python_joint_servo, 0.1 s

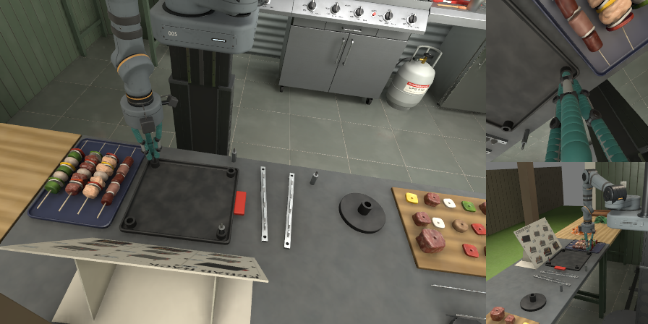R joints -69 110 64 114 0 2 -43, 355 -58 861, 0 0 -100, 1 -100 0, 18. Torso joints 917. Base. Camera 924 232 1499, -68 -1 -73, -12 99 9
arm.servo_j([-1.212, 1.921, 1.119, 1.988, 0.009, 0.042, -0.743])
arm.gripper.move(0.018)
torso.move(0.917)
base.move(0.000, 0.000, 0.000)

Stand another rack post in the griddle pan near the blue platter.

arm.servo_j([-1.212, 1.920, 1.115, 1.991, 0.008, 0.043, -0.744])
